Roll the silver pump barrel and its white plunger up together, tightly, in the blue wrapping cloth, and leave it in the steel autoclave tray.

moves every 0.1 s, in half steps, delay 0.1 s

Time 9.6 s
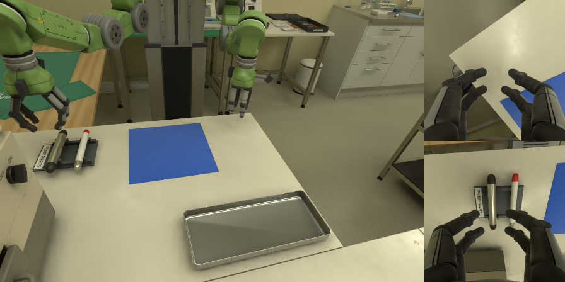C538 R403594379500600500598500522044t518466646i518526646m482526646r482474646e423556449 L534604427500600501472501404034t518530647i518479647m482479647r482521647e529569499

L495484490500462500500t500488496i500519493m500519493r500481493
Rt500501500 L495484490500462500500t500496500i500501500m500501500r500499500
L495486490500462500500t500493498i500508497m500508497r500492497
L495488490500464500500t500501502i500491503m500491503r500509503
R500498502 L495488490498470500500
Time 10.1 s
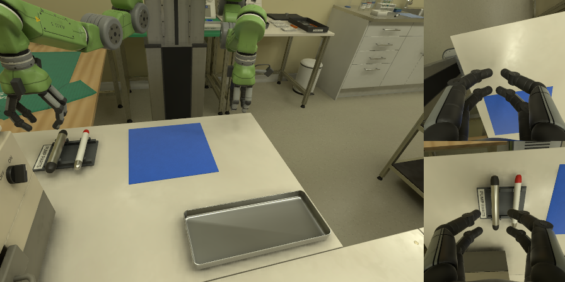C538 R402594380500600500598500522046t518469647i518531647m482531647r482469647e423556449 L533600424500600500508500400014t518518646i518488645m482488645r482512645e529565496

L498492494498478500500
L500494498500488500500
L500498502500496502500
hold
hold
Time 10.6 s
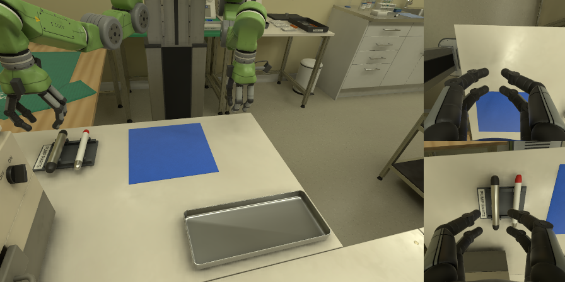C538 R402594379500600500598500522046t518469647i518531647m482531647r482469647e423556449 L532598422500600500525500403021t518519647i518482646m482482646r482518646e529564494

hold
hold
R502498504
L502498504
hold
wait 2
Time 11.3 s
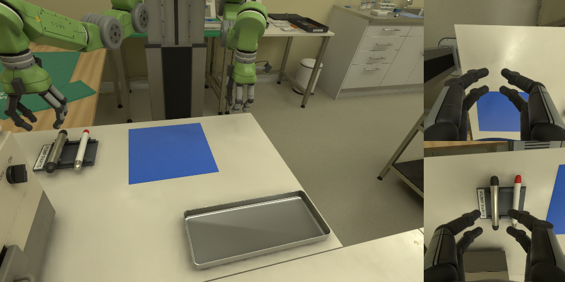C538 R402594380500600500598500522046t518469647i518531647m482531647r482469647e423556450 L532598423500600500525500403021t518519647i518482646m482482646r482518646e529564494

R500518502
R502540504
R502562504
R502574504e503544510
R502572502e503536510
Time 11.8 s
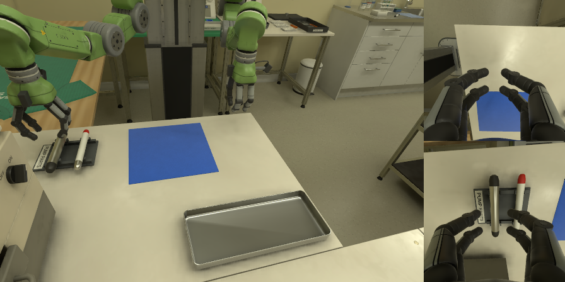C538 R402603380500600500598500522046t518469647i518531647m482531647r482469647e423562450 L532598423500600500525500403021t518519647i518482646m482482646r482518646e529564494

R502558502
R502544502
R500532502
R500516502
hold
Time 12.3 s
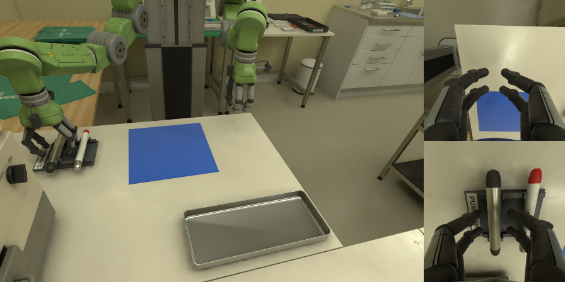C538 R402617380500600500598500522046t518469647i518531647m482531647r482469647e424570452 L532598423500600500525500403021t518519647i518482646m482482646r482518646e529564494

hold
hold
Rt500505500i500495500m500495500r500505500
hold
Rt500505500i500495500m500495500r500505500
Rt500505500i500495500m500495500r500505500
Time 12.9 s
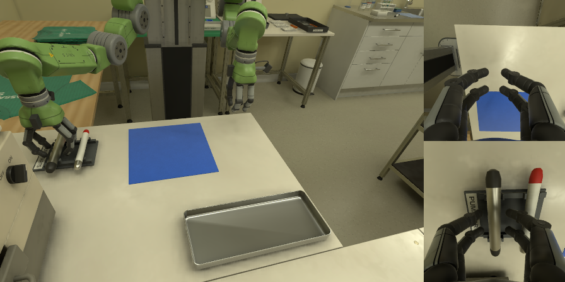C538 R402617380500600500598500522038t518473647i518527647m482527647r482473647e424570452 L532598423500600500525500403021t518519647i518482646m482482646r482518646e529564494

Rt500505500i500495500m500495500r500505500
Rt500505500i500495500m500495500r500505500
Rt500505500i500495500m500495500r500505500
Rt500505500i500495500m500495500r500505500
Rt500505500i500495500m500495500r500505500
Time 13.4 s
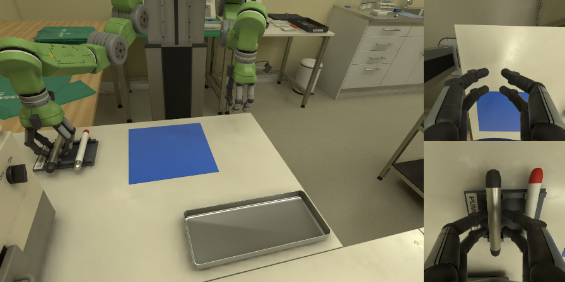C538 R402617380500600500598500522024t518480647i518521647m482521647r482479647e424570452 L532598423500600500525500403021t518519647i518482646m482482646r482518646e529564494

Rt500505500i500495500m500495500r500505500
Rt500499500i500500499m500500499r500505500
R502500504500500498500t500504498i500495498m500495498r500504498
Rt500507497i500490496m500490496r500509496
R500500502t500510497i500487496m500487496r500511496
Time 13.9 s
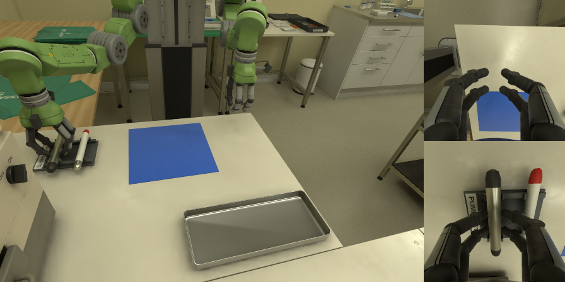C538 R402617380501600500598499522020t518482647i518519646m482519646r482483647e424570452 L532598423500600500525500403021t518519647i518482646m482482646r482518646e529564494

R500492502
R500478502t500508497r500510496
R500462502r500511496
R500450502
R500448502
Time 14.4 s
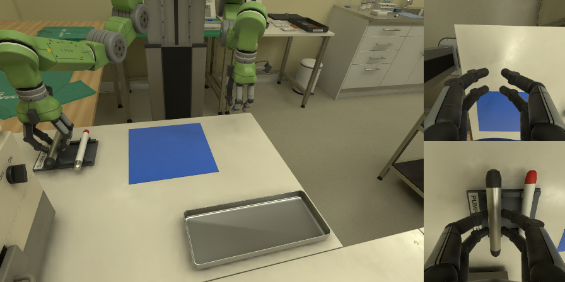C538 R402612380501600500598499522019t518483646i518518646m482518646r482483646e424568452 L532598422500600500525500403021t518519647i518482646m482482646r482518646e529564494

R500458502
R502472502
hold
R500496502
hold
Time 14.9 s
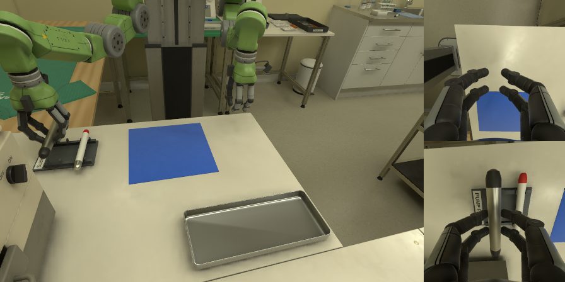C538 R402604380501600500598499522019t518483646i518518646m482518646r482483646e423563451 L532598423500600500525500403021t518519647i518482646m482482646r482518646e529564494

hold
R514498507500492500500
R531498510500482500500
R547496513500472500500
R559494516500466500500
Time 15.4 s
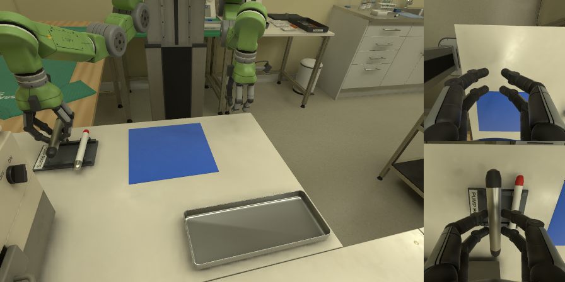C538 R406604381501600500595499530019t518483646i518518646m482518646r482483646e425563452 L532598423500600500525500403021t518519647i518482646m482482646r482518646e529564494

R565496518500462500500
R565498518500460500500
R565498518500460500500e517504519
R565496518500460500500e517512517
R567496518500460498500e515512515
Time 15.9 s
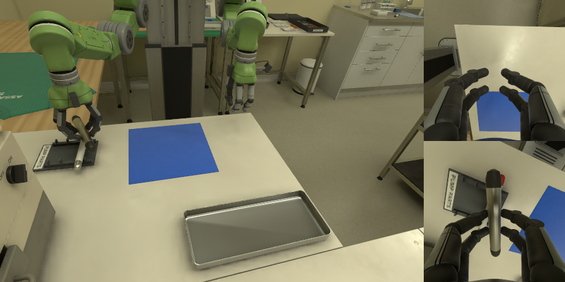C538 R423604385500600500579500561019t518483646i518518646m482518646r482483646e430563458 L532598423500600500525500403021t518519647i518482646m482482646r482518646e529564494

R567496518500460498500
R565498520500462500500
R565498520500462500500e513504509
R565496518500460498500e512504505
R567496518502460498500
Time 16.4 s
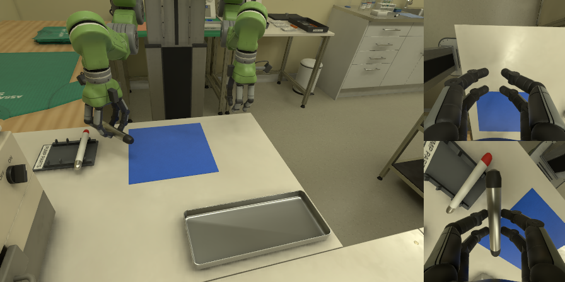C538 R441604389500600499552501586019t518483646i518518646m482518646r482483646e434565462 L532598423500600500525500403021t518519647i518482646m482482646r482518646e529564494

R565498518500460500500 L500500502
R565498518500462500500
R565496518500462498500e512504499
R565496518500460498500e514506497
R565496518500460498500
